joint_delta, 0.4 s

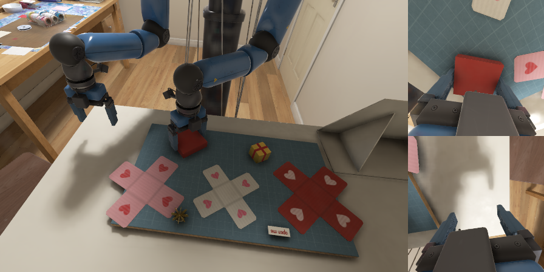R joints 23 0 106 0 -106 -24, 404 -356 78, 0 0 -100, 1 -100 0, 94. L joints -40 12 85 0 -97 83, 407 -62 41, 0 0 -100, 67 -74 0, 94. Torso joints 747. Base. Camera 849 11 537, -68 -3 -73, -12 99 6

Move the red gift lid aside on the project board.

L500499496500507500495 B500500500
